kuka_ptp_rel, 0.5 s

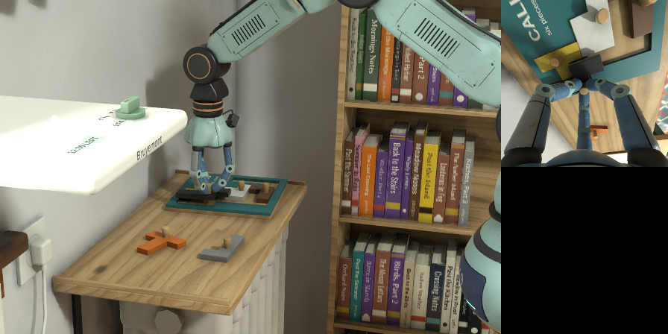R joints 22 40 79 3 53 -141, 530 -224 892, -1 -2 -100, -47 88 -2, 9, tips 0 -13 146, 10 5 146, -11 6 146. Torso joints 255. Camera 446 1364 1443, 0 -95 -31, -100 0 1

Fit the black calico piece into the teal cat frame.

PTP_REL {A1 -0.02, A2 0.41, A3 0.09, A4 0.02, A5 -0.48, A6 -0.54}
GRIP(0.0)
SET_thumb({thumb_x 0.0, thumb_y -1.3, thumb_z 0.3})
SET_middle({middle_x -1.0, middle_y 0.2, middle_z 0.1})
